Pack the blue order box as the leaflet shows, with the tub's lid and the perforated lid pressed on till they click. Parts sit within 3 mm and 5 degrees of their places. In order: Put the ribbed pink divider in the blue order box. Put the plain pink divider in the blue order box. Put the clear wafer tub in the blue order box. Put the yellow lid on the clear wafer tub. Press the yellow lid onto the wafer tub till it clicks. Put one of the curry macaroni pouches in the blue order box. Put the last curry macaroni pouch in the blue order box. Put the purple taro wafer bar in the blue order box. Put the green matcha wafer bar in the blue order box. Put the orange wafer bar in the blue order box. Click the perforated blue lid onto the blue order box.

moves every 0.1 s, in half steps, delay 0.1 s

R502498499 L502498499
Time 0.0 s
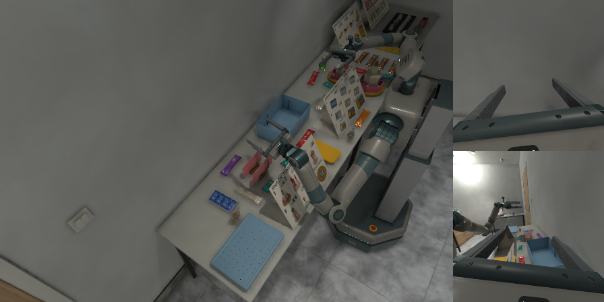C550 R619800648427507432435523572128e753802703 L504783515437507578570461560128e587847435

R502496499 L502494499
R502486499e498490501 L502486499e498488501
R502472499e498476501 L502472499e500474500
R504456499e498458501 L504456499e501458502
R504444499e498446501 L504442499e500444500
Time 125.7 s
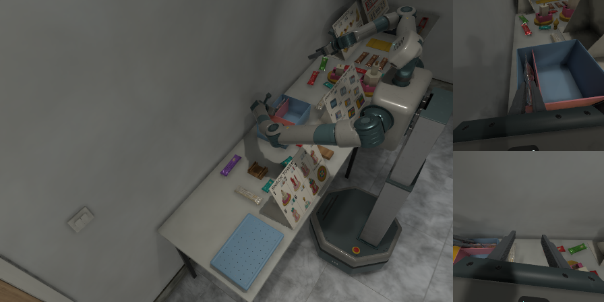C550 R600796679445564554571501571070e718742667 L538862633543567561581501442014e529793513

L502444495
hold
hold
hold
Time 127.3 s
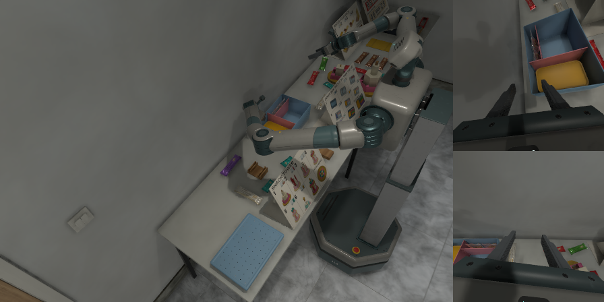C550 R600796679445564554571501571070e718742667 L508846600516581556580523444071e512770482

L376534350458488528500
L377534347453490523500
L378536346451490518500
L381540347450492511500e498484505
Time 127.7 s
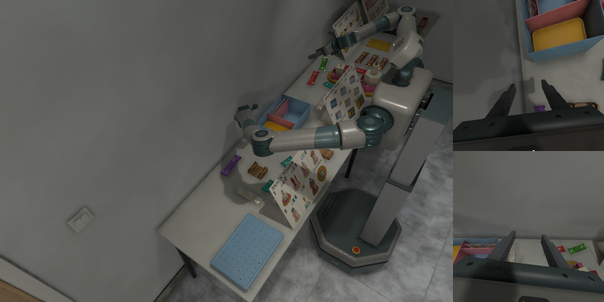C550 R600796679445564554571501571070e718742667 L489852577500593537579522443071e510763474

L386548349450492505500e502496519
L399560363453494499500e506516537
L414570381461496496500e507534554
L440576411468498492500
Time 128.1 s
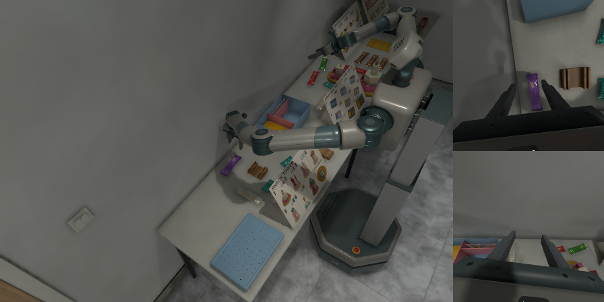C550 R600796679445564554571501571070e718742667 L471860555497599513581510442071e510762474

L465570441477500493500
L484550470
L496526486
hold
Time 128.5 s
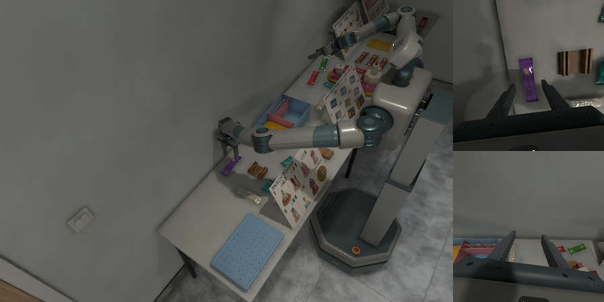C550 R600796679445564554571501571070e718742667 L465870546501600501581500442071e511768482

hold
hold
hold
hold
hold
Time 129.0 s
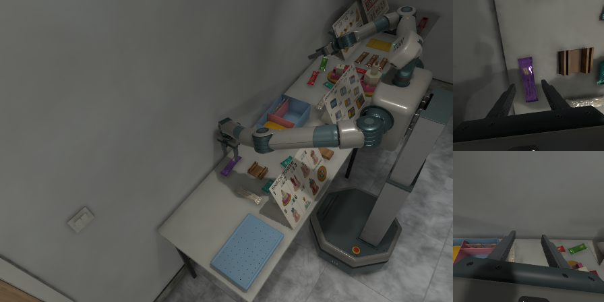C550 R600796679445564554571501571070e718742667 L464871546500600500581500442071e512769483

L498524495500498500492
L493548490
L492578486
L492588486
L495584489499500503500
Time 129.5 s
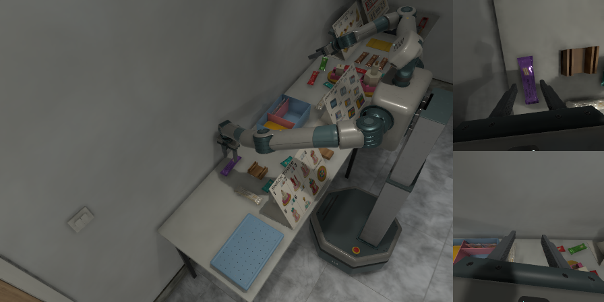C550 R601796679445564554571501571070e718742667 L464877545501600500582499442063e513773485

L497568493
L500542496
hold
L501506497
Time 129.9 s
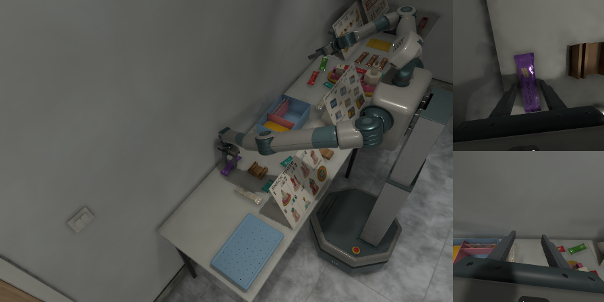C550 R600796679445564554571501571070e718742667 L463889544500600499582499442063e516781490

hold
hold
hold
L501498497500500500460
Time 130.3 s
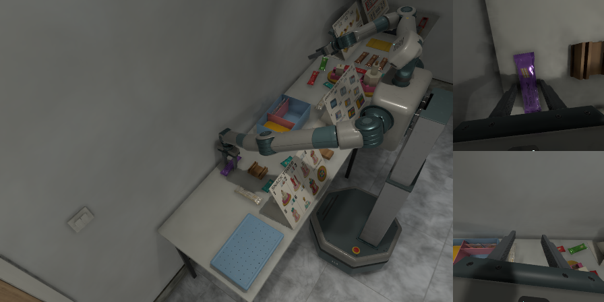C550 R600796679445564554571501571070e718742667 L463890544500600500582500442063e516782490

L504498498500500500460
L504498498500500500460
L504498498500500500490
L501498497500500500490
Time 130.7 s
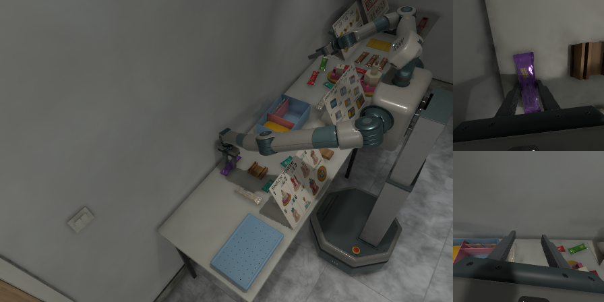C550 R600796679445564554571501571070e718742667 L463890544500600499582500442047e516782490

L501498497502500499490
hold
hold
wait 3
L501476497
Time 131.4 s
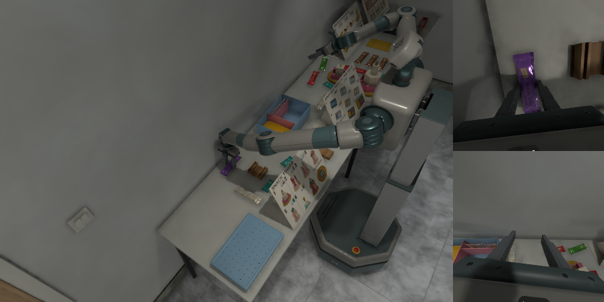C550 R600796679445564554571501571070e718742667 L463890544500600500582500442047e516782490

L503452497
L504416498
L510388502500500500500
L520364511
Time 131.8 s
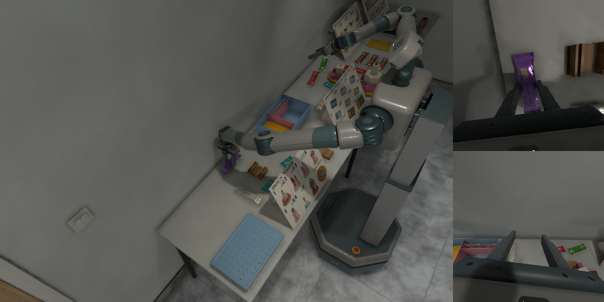C550 R600796679445564554571501571070e718742667 L463882544500600500582500442047e515778487

L535348519
L558350537
L581362553e489408494
L604388571e495424518
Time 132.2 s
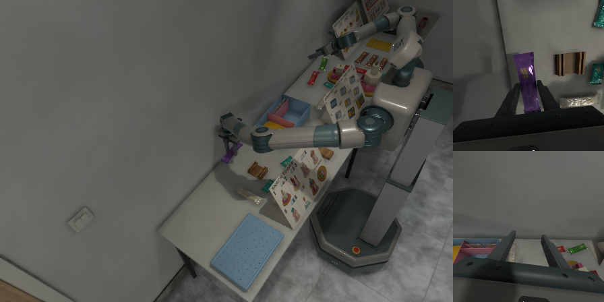C550 R600796679445564554571501571070e718742667 L468860548499600500582501443047e510764479

L620412582
L634442593
L642464596
L644480600
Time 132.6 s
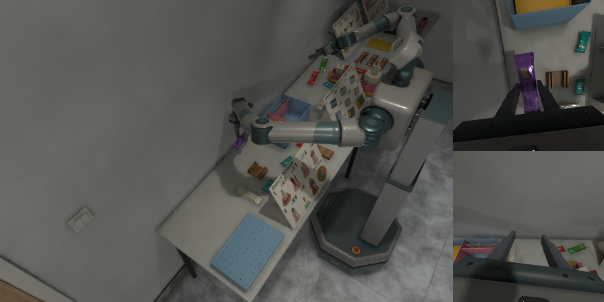C550 R600796679445564554571501571070e718742667 L486847561499600500582501443047e510753482

L646488601
L646490601
L646492601
L644492602500502500500e534496605
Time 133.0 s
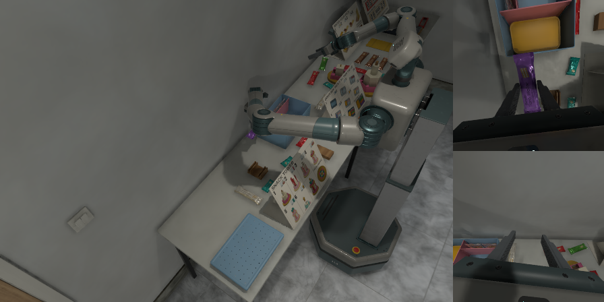C550 R600796679445564554571501571070e718742667 L508845577500600500582500443047e512751494

L646492601e541494615
L644492600
L645492599
L644492600
